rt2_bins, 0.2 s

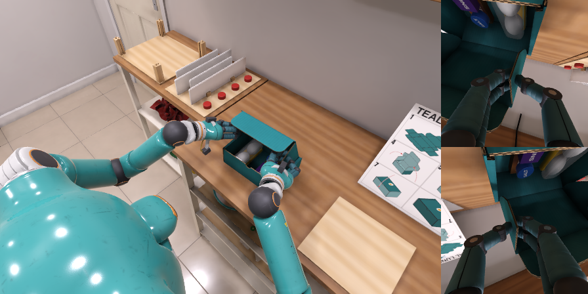R 551 -115 1010, 89 25 -38, -18 96 21, 0, tips 0 -10 143, 12 3 146, -12 4 146. L 559 79 1011, 87 -26 -42, 19 96 -21, 0, tips 0 7 144, 12 -6 147, -12 -7 146. Base. Camera 70 -309 1646, 47 45 -76, 66 -75 -4

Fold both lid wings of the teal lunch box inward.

0 122 127 118 128 103 130 255 128 128 128 128 128 128 128 128 128 121 128 118 128 100 124 255 128 128 128 128 128 128 128 128 128 128 128 128
